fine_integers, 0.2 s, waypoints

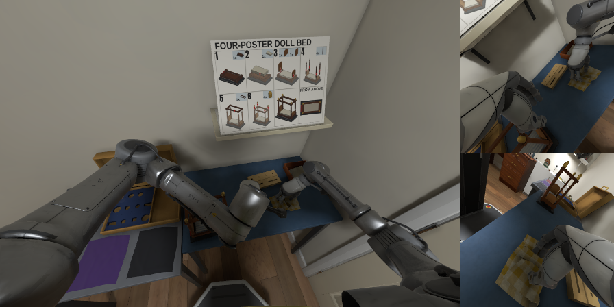R 525 -332 21, 0 0 -100, -10 100 0, 41, tips 14 22 134, 25 79 135, 7 79 135, -11 44 71. L 415 -104 232, 0 0 -100, -98 20 0, 32, tips 15 -27 134, 25 -75 135, 7 -75 135, -11 -43 72. Base. Head -4 45. Camera 137 -8 784, 70 -5 -71, -7 -100 0
52518,-33190,2113,1565,-31374,-22,4088,1396,2221,13353,2544,7931,13517,668,7926,13489,-1074,4355,7147,41493,-10372,23228,19923,-24284,21,3221,1465,-2678,13420,2541,-7510,13528,682,-7527,13522,-1068,-4347,7154,0,0,0,-687,7848

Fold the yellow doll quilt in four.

52515,-33223,1839,1567,-31375,-18,4069,1379,2274,13351,2541,7938,13514,665,7875,13485,-1073,4356,7099,41493,-10376,23219,19922,-24284,23,3227,1496,-2690,13429,2533,-7448,13535,685,-7464,13536,-1071,-4317,7119,0,-1,-5,-687,7843
